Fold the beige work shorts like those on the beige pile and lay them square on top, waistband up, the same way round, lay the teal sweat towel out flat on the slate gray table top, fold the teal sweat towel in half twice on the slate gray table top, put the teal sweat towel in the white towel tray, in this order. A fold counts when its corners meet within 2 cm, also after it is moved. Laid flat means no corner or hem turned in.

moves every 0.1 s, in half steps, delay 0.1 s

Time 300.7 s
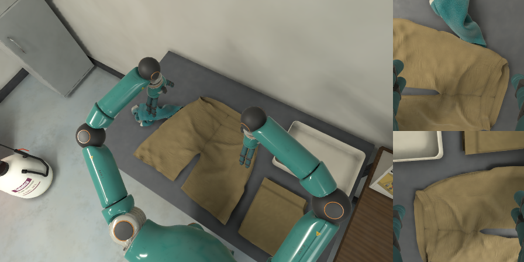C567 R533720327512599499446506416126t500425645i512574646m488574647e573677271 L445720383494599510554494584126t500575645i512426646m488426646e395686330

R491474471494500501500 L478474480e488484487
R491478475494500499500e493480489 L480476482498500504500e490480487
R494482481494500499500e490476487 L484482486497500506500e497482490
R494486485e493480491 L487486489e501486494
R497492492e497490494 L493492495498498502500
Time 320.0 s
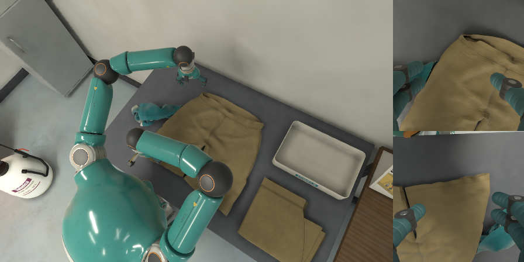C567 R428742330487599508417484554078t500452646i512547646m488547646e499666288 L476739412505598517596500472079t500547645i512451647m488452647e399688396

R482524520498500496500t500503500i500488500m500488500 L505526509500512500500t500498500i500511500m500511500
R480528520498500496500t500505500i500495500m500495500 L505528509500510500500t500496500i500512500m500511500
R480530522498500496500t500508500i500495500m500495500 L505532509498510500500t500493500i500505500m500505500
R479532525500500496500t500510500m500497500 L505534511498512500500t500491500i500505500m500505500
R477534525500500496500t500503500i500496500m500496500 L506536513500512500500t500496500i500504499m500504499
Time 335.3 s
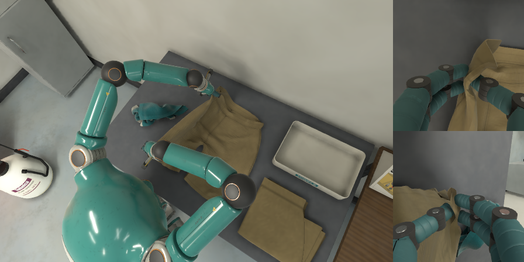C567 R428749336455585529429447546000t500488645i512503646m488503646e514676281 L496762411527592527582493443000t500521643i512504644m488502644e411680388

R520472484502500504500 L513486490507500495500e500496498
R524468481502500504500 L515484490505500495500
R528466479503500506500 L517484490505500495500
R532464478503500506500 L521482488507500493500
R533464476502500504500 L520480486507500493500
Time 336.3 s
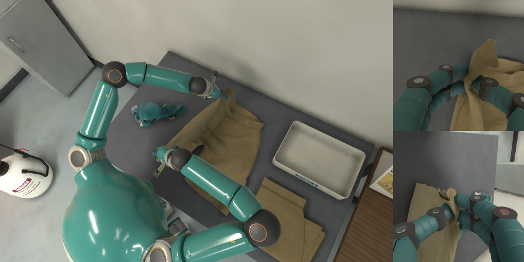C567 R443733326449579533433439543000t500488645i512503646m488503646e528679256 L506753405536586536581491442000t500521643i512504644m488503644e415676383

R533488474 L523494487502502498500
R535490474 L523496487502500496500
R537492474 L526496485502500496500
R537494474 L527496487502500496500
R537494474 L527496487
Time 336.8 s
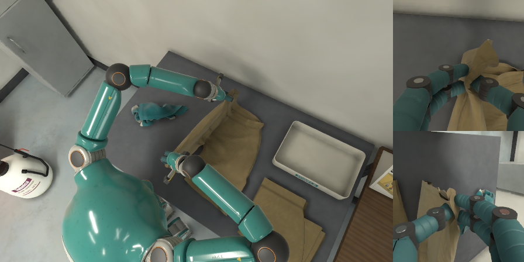C567 R454730319449579533433439543000t500488645i512503646m488503646e533684240 L513751400539584537580489441000t500521643i512504645m488503644e420676380

R537496472e504510447 L527498487502502498500
R539500471e502510445 L527502487502502498500
R539504471e500512448 L526504485
R539506471 L526506485500500498500
R541508471 L527506487
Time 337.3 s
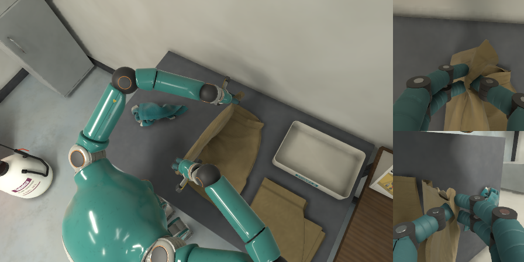C567 R464729312449579533434439543000t500488645i512503646m488503646e533687229 L519751396541583537579488440000t500521643i512504645m488503643e424678377

R541510471 L527508487498500498500
R541512469 L528510485
R539514469 L527510487500500498500
R539516471 L527510487500502498500
R539516471 L527512487498502498500
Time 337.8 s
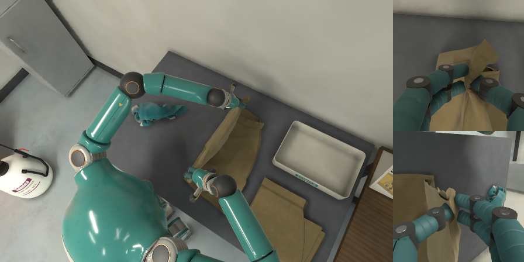C567 R475732304449579533433439543000t500488645i512503646m488503646e532691215 L526753391542583536578486439000t500521643i512504645m488503643e430681374

R539520471496500498500 L525514487
R539524471496500496500 L525518487496500500500
R539528471495500495500 L527520489496500500500
R537532474 L525522489496500500500
R535534474496500496500 L523522489496500500500
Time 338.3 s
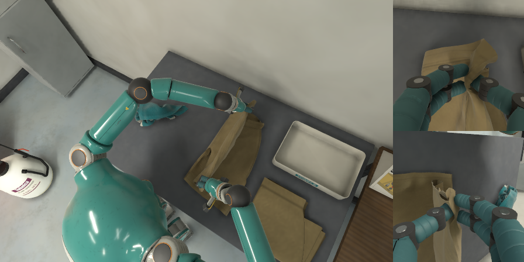C567 R487739296451581532432442544000t500488645i512503646m488503646e528695203 L534757386543584532577484439000t500521643i512504645m488503643e437688371

R533534476496500496500 L523522489496502498500
R531534476498500496500 L521524491
R528536479495500495500 L517524494496500500500
R526538481495500495500 L517524494
R524542481495500495500 L515528494496500500500
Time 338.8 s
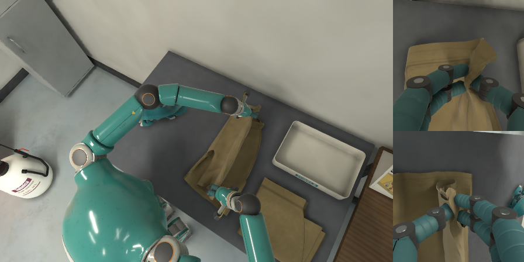C567 R495747291454583530430445545000t500488645i512503646m488503646e526696199 L539763383543585529577482438000t500521643i512504645m488503643e441693369

R524544481495500495500 L515528494494500501500
R522544481495500495500 L516528496494500501500
R520544484495500495500 L514528496496500500500
R518542484 L512526497496500500500
R516536486496500496500 L510524499494500501500
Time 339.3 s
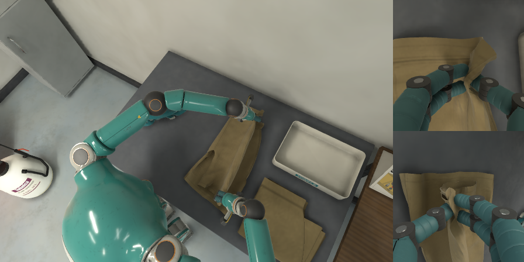C567 R501758287458586528427449547000t500488645i512503646m488503646e525698196 L543770380543587524576480439000t500521643i512504645m488503643e445701366

R513530488495500495500 L508520499494500503500
R509524491495500495500 L506514501496500502500
R503514494 L504508502498500500500
hold
hold
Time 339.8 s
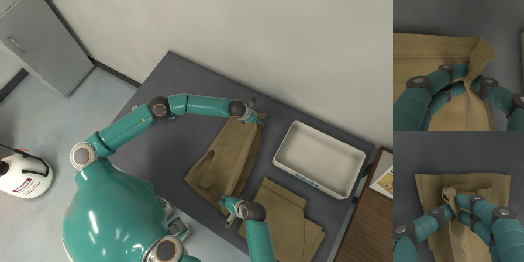C567 R504765284461588526426453548000t500488645i512503646m488503646e525698196 L545774379542589520576478439000t500521643i512504645m488503643e448707364

R498500498 L499500506
R490492503 L495496509
R483482510500500502500 L489488513502498502500
R476472515500500504500 L484480516504498504500
R470466518500500504500 L482476516
R466460522500500504500 L480474516502498502500
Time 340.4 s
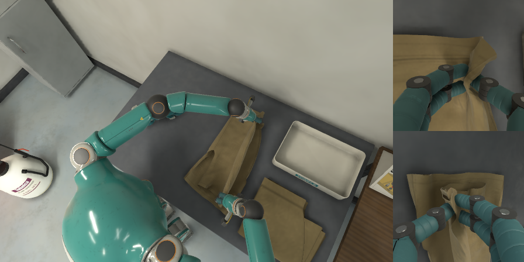C567 R500760287460588526426452547000t500488645i512503646m488503646e526698198 L543771380541589522577480439000t500521643i512504645m488503643e446703366

R463458524501500506500e509488523 L478472519504496502500
R459456527 L476470521504496504500
R457452529502500504500 L472470521
R457454529502500504500 L472470521502498502500e480464514
R455456529502500504500 L470472522504498504500
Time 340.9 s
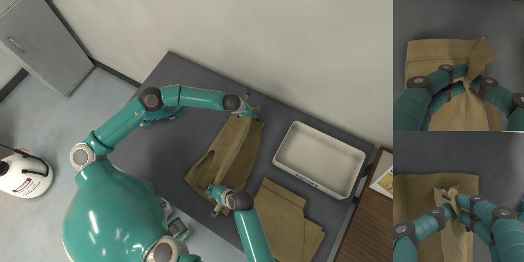C567 R491750293457586528428449547000t500488645i512503646m488503646e528696203 L538764384539589525578483440000t500521643i512504645m488503643e442696370

R455460531501500506500 L472474521
R455466531501500506500 L471486524502498504500
R455470531502500504500 L471486524
R453476530502500504500 L468490522502496504500
R453484532 L467496524
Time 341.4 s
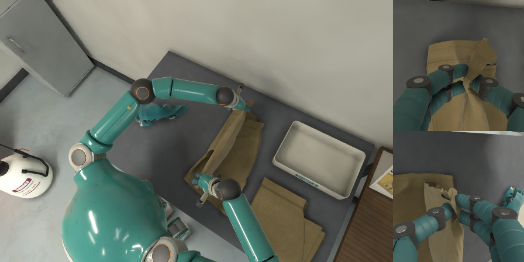C567 R478739302454584529430445545000t500488645i512503646m488503646e532691217 L529758390536589528579486441000t500521643i512504645m488503643e434688374

R452488534 L467500526500498504500
R446490536500500502500 L461502529
R442490539 L455502531498498504500
R438490541502500502500 L454502534
R436492542e493474575 L452504534498498504500
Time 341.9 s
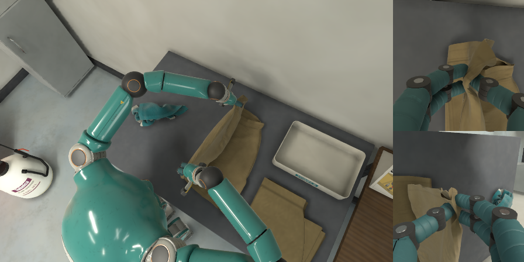C567 R466736311453583530430444545000t500488645i512503646m488503646e534689231 L520758396533590529581489442000t500521643i512504645m488503643e428685379

R438492541e486472574 L452506534e468490522
R440492539500502502500e482476575 L454506534500498504500
R442492537e482476569 L457502531500498504500
R448494534502500502500e479480563 L459504529498498504500
R453496530e480484553 L463506526498498504500
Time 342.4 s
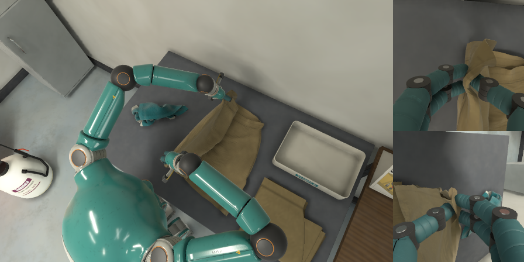C567 R448734323452582531431443545000t500488645i512503646m488503646e530681254 L507758405530591528582491443000t500521643i512504645m488503643e417682386

R463498524500500502500e481488544 L471508524498498504500
R472496517 L480506516
R483498510500500502500 L487506512500498504500
R492504501 L495510505
R502510496 L504512500498500504500
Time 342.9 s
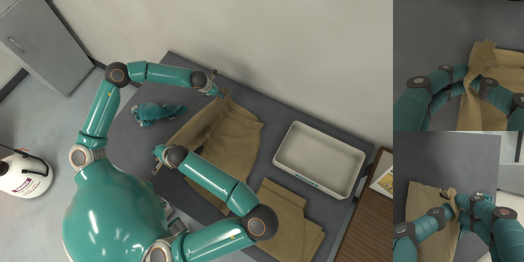C567 R441733328451581531432442544000t500488645i512503646m488503646e527680261 L501760409527592528582493444000t500521643i512504645m488503643e414683387

R509520491 L510514497
R515528488 L513516494498498502500
R518532484 L517518494
R522536481 L519518492498498502500
R524538481 L519518490
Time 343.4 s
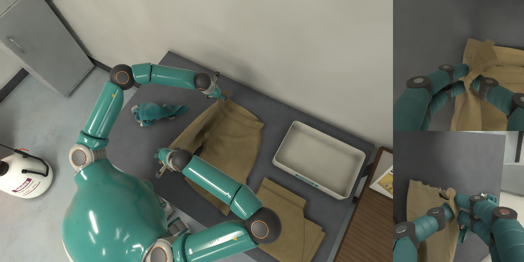C567 R445740325451581531432442544000t500488645i512503646m488503646e530684257 L504764407524593526583494444000t500521643i512504645m488503643e419686386

R524536481e515516472 L521516490500500502500
R524534479e513514470 L521516490
R526534479e513518470 L521514488
R528536479 L521514488
R531536476 L523514487502500498500
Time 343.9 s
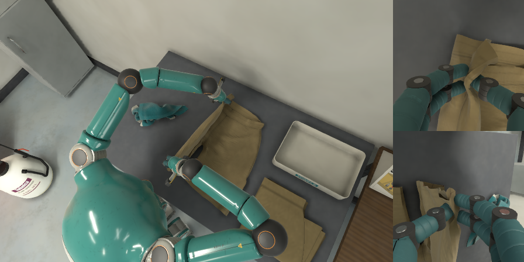C567 R451748320451581531432442544000t500488645i512503646m488503646e533688251 L509767404523594526583495444000t500521643i512504645m488503643e424689384

R533536474 L524514485
R535536474 L526514483
R535536472 L526514483500500498500
R537536472 L526514483
R537534472 L526512483502500498500
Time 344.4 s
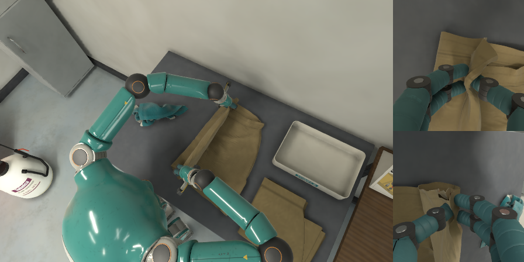C567 R461759313450581531432441544000t500488645i512503646m488503646e537697236 L516771399525593527583494444000t500521643i512504645m488503643e431693380

R537532470 L526510483
R537530472e498508450 L526510483
R535528472 L524510483
R535522474 L524510485502500498500
R533520474 L524508485
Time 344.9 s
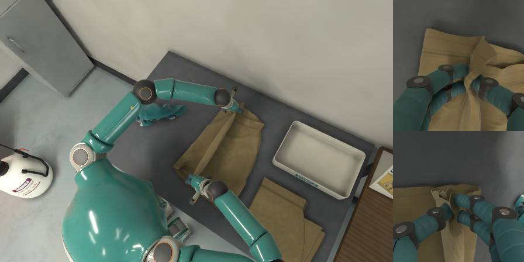C567 R471766306451581531432441544000t500488645i512503646m488503646e537700225 L522774394525593527583494444000t500521643i512504645m488503643e436696376

R533518474 L523506487502500498500
R533516474 L523506487502500498500
R533512474 L523506487502500498500
R533512474 L523506487502500498500
R533512474 L523506487502500498500
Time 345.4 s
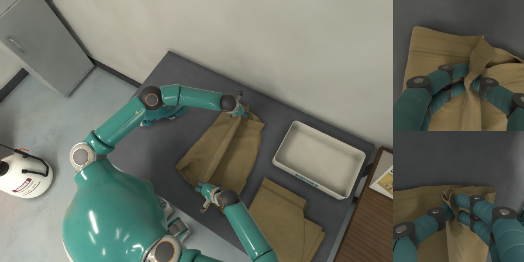C567 R480771299451581532432441544000t500488645i512503646m488503646e534702214 L529776390527592528582493444000t500521643i512504645m488503643e441700371

R535512472 L523506487504500498500
R535512474 L523506487504500498500
R533510474 L523504489
R529508474 L521504491502500498500
R527508477 L519504492504500498500
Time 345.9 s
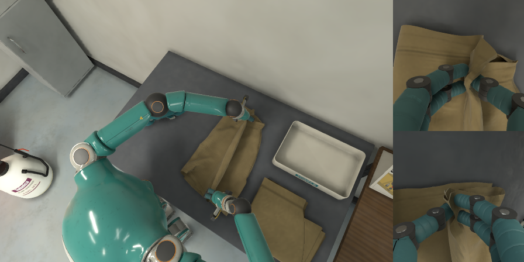C567 R490774292451581532432442544000t500488645i512503646m488503646e531702204 L535778386528591530582493443000t500521643i512504645m488503643e446704366

R526508479 L517504494504500498500
R522508481 L514502496504500498500
R518506484 L512502499
R513504486 L510500501502500496500
L506500501
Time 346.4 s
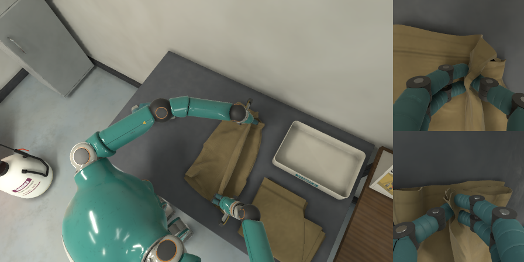C567 R497776287451581532432442544000t500488645i512503646m488503646e528701199 L539779382530590531581493443000t500521643i512504645m488503643e449707362

hold
L501498506502498500500
hold
hold
R500502496 L501500506
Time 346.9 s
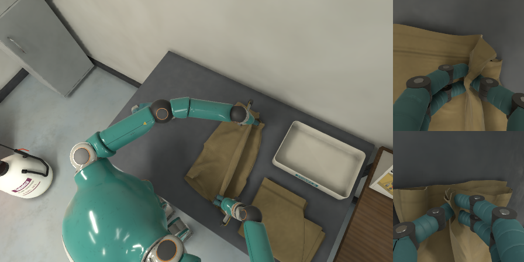C567 R498776287451581532432442544000t500488645i512503646m488503646e527701199 L540779382531590532582492443000t500521643i512504645m488503643e449707361

R503506494 L505502505
R505508491 L506504503504500500500
R505510491 L508506501
R507510489 L510506501504498498500
R507510489 L510508501
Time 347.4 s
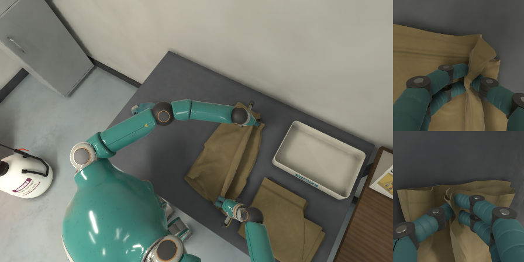C567 R499778285451581532432442544000t500488645i512503646m488503646e527702198 L542781381532589533582492443000t500521643i512504645m488503643e451710359

R507510489 L510508503504498498500
R507512491 L508508503
R505510491 L508504503504500500500
R503506492 L507504505504500500500
R501504494
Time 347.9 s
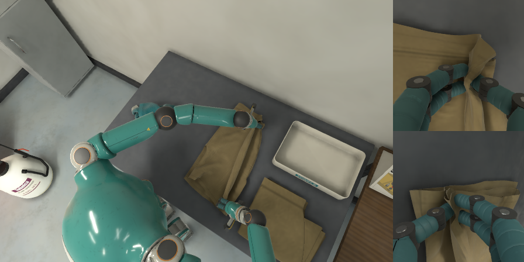C567 R501781284451581532432442544000t500488645i512503646m488503646e527702197 L544783379532588534582493443000t500521643i512504645m488504643e452712356

hold
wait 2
Rt500527485i500481489m500480488 L503498508502498498500t500477490i500516490m500513492
R498500496t500512493i500497496m500496495 Lt500489496i500498497m500496499
Rt500490500i500519500m500518500 L503498508504500498500t500509501i500472502m500476503
R500498496t500478501i500523501m500523501 L505498505504500496500t500518503i500466502m500462504
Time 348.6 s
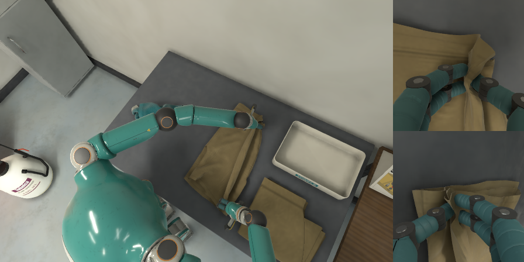C567 R502781284451581532432442544000t500488644i512505646m488506646e527702197 L545783379533588535582492443002t500520643i512501645m488501643e453713356

Rt500474502i500529501m500529501 L504498504t500523503i500467502m500463503
R502498500t500483501i500519500m500520500 L504500498t500515502i500476500m500475501
R504498500t500494500i500510500m500510500 L505500495500502498500t500505500i500487499
R504498500m500502500 L507500495i500494500m500496500
R504498500t500501500 L506500497502500498500
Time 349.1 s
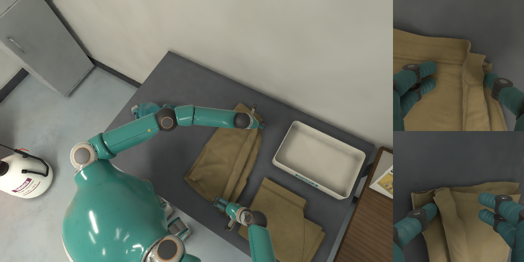C567 R502781283451581531432442544051t500465645i512533646m488533646e526702197 L546783379535587536581491442060t500540646i512464647m488463647e453713355

R504498498 L505502495502500498500
R504496498 L507500495
R506496497 L508498497500502498500
R508496497 L509500495500502496500
R507496495 L511498495
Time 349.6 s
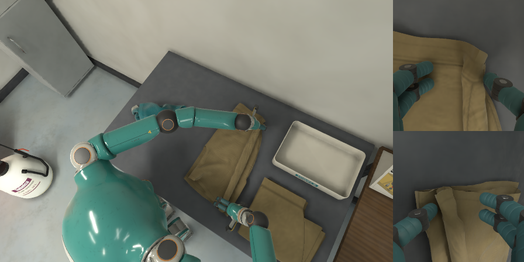C567 R503780282451581531432442544050t500466645i512533647m488533647e526701196 L548782378537586536581490442061t500539645i512462647m488462647e454714354

R509496493 L513498492502502496500
R511496493 L513496492502502496500
R513494492 L513494492500502496500
R511492493 L513494492500502496500
R509490495 L509494493502502496500
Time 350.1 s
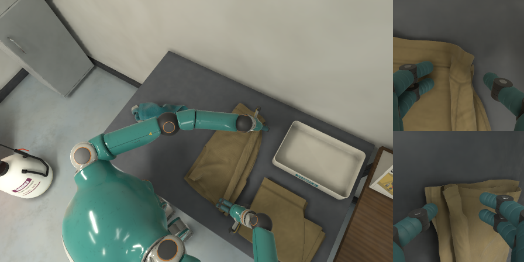C567 R506778280451581531432442544050t500466645i512533647m488533647e524701194 L552781376541584536579487440061t500539645i512462647m488462647e455716351

R506490497 L505492493
R502486498498500498500 L500486496500500498500
R500478498495500495500 L497482494498500500500
R500470500495500491500 L493472495496500502500
R498462500495500491500 L491464493
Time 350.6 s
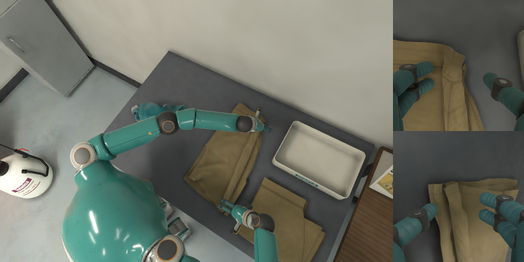C567 R507775279452583530431444545050t500466645i512533647m488533647e523700193 L552778375543583535578485440061t500539645i512462647m488462647e454713352

R498456500493500491500 L489458493498500500500
R498452500493500493500 L489456489496500502500
R498452500495498493500 L489454491496500502500
R498452500495498493500 L489454491e491458505
R500454500493500491500 L489456491496500502500e488460501
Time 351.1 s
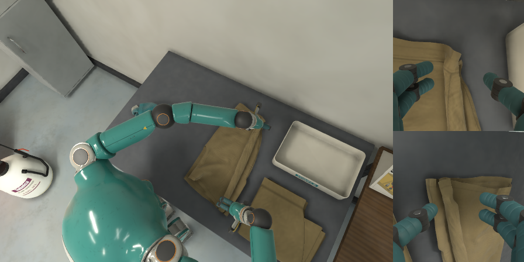C567 R507763279460588525426453548050t500466645i512533647m488533647e521697192 L550767372541585533579485440061t500539645i512462647m488462647e452703355

R500458500493500491500 L489462493
R498468500495500493500 L491470495
R498476500495500493500 L495476495498500500500
R500488500 L498488496
hold
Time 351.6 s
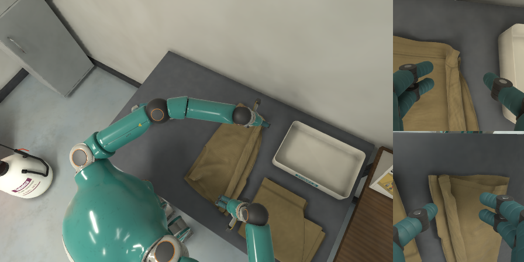C567 R507753279468593520422462550050t500466645i512533647m488533647e522696193 L547757370540586531579485440061t500539645i512462647m488462647e449695356

hold
hold
hold
B501496503
B503490506
B505485509
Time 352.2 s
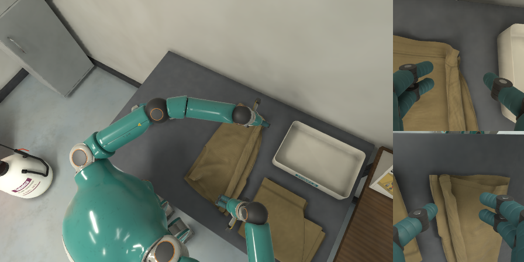C567 R508752279468593519422462550050t500466645i512533647m488533647e524696193 L547757371540586531579484441061t500539645i512462647m488462647e450695355

B506480512
B507476515
R500498500 B509473517
B510470518
B510467520
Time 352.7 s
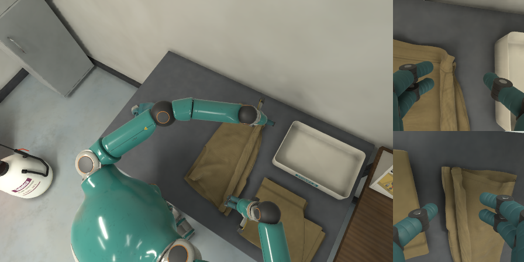C567 R517752278467593518420462546050t500466645i512533647m488533647e537696193 L552757372539586533582484445061t500539645i512462647m488462647e456695352

B511465521
B511464522
B511464523
B511464522
B511465521
